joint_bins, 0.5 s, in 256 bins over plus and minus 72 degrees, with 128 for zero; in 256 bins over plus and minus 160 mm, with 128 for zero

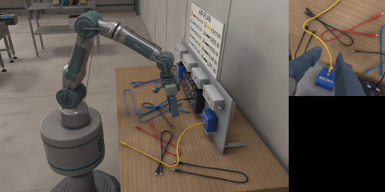R joints 15 16 102 -6 51 -18, 555 -164 969, 16 -12 -98, -10 99 -14, 44. Torso joints 50. Base. Camera 415 -1222 1663, 0 87 -50, 100 -1 -1

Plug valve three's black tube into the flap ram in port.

125 116 134 145 141 181 125 128 128 128 128
